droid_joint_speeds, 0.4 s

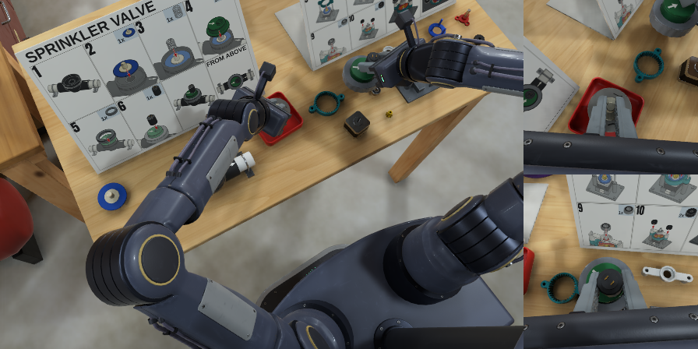R joints 83 25 88 124 -80 34 -135, 471 -280 97, 64 6 -76, 10 -100 0, 27. L joints 4 40 35 101 -27 26 153, 501 -56 76, 25 -58 -77, -92 -39 0, 10. Torso joints 457. Base. Camera 135 213 936, 28 -18 -94, -54 -84 0

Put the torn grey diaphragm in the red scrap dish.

[0.00, 0.00, 0.00, 0.00, 0.00, 0.00, 0.00, 1.00, 0.03, 0.04, 0.04, 0.00, -0.08, 0.01, 0.04, 1.00, 0.000, 0.000, 0.000, 0.000]
